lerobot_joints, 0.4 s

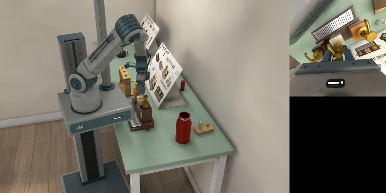R joints -41 40 69 136 -58 45 -83, 10 333 184, 1 -1 -100, -84 55 -1, 37. Torso joints 610. Base. Camera 1348 -201 1077, -77 32 -55, 39 92 -1
{"j1.pos": -41.3, "j2.pos": 39.5, "j3.pos": 68.7, "j4.pos": 136.5, "j5.pos": -58.2, "j6.pos": 44.6, "j7.pos": -83.1, "grip.pos": 34, "t1.pos": 610.3, "forward.pos": 0.0, "left.pos": 0.0, "turn_left.pos": 0.0}

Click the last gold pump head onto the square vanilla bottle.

{"j1.pos": -44.9, "j2.pos": 41.3, "j3.pos": 64.0, "j4.pos": 136.8, "j5.pos": -62.6, "j6.pos": 42.3, "j7.pos": -79.5, "grip.pos": 24, "t1.pos": 610.3, "forward.pos": -0.1, "left.pos": 0.0, "turn_left.pos": 0.0}
